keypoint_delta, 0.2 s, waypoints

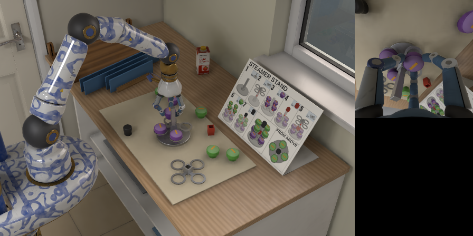R -31 1101 1404, 0 100 0, 91 0 42, 40, tips 0 -29 146, 24 14 146, -24 14 146. Camera 1192, 0 63 78, 100 0 0

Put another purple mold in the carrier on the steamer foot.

R501505501513499505487500491t500511496i486491494m514491494
